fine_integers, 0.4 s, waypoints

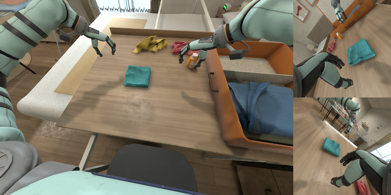R 509 -102 147, 2 7 -100, 41 91 7, 49, tips 13 9 105, 18 70 105, 3 70 105. L 554 271 133, 0 0 -100, -43 90 0, 44, tips 13 -11 105, 18 -68 105, 4 -67 105. Base. Head 9 49. Camera 168 12 425, 50 10 -86, 15 -99 -3
50881,-10245,14679,6532,30692,1150,4851,1255,883,10453,1792,6994,10499,312,6994,10535,55394,27082,13338,-6852,30637,-32,4361,1287,-1132,10471,1769,-6757,10514,354,-6750,10542,0,0,0,1492,8497

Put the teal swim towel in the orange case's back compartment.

53330,4203,8751,1271,31144,3637,5430,1253,627,10453,1793,7281,10500,310,7280,10534,55354,27126,13352,-6849,30635,-40,4376,1276,-1110,10470,1764,-6732,10515,356,-6744,10542,-8,3,3,1489,8496
